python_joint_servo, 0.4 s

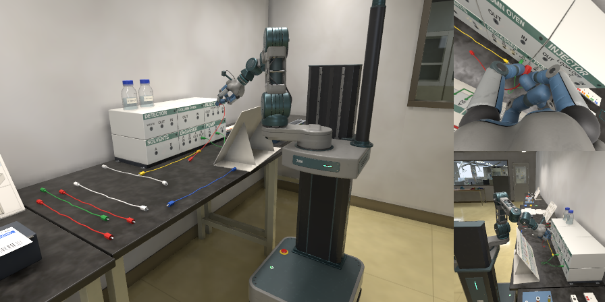R joints 73 72 1 120 -49 29 78, -35 -544 1060, 19 -67 -72, -97 0 -26, 0, tips 0 -26 160, 6 0 151, 0 -12 139, 23 0 98. Torso joints 577. Base. Camera 1209 359 1250, -78 -55 -29, -57 82 -2
arm.servo_j([1.266, 1.251, 0.011, 2.100, -0.855, 0.514, 1.356])
arm.gripper.move(0.000)
arm.move_thumb(0.000, -0.026, 0.160)
arm.move_index(0.006, 0.000, 0.151)
arm.move_middle(0.000, -0.012, 0.139)
arm.move_ring(0.023, 0.000, 0.098)
torso.move(0.577)
base.move(0.000, 0.000, 0.000)

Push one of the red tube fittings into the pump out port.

arm.servo_j([1.401, 1.294, 0.194, 2.111, -0.878, 0.474, 1.112])
arm.move_thumb(0.000, 0.004, 0.145)
arm.move_index(-0.009, 0.000, 0.139)
arm.move_middle(0.000, -0.006, 0.144)
